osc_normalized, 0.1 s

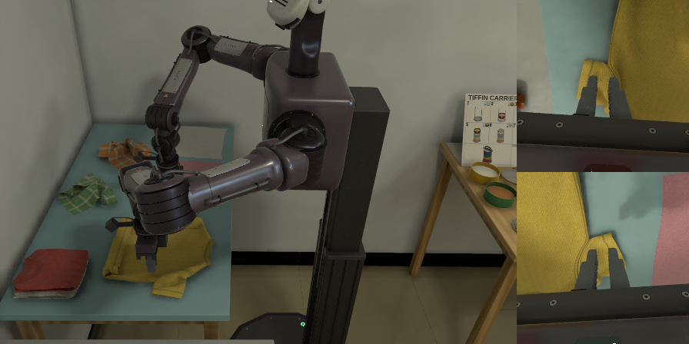R 415 -144 943, 0 0 -100, 0 -100 0, 13. L 425 147 944, 0 0 -100, 0 -100 0, 13. Base. Camera 205 1037 1868, -4 -82 -57, -100 2 4

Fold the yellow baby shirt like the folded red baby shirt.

[-0.092, -0.038, -0.036, 0.000, 0.000, 0.000, 0.76, -0.092, 0.039, -0.040, 0.000, 0.000, 0.000, 0.76, 0.000, 0.000, 0.000]
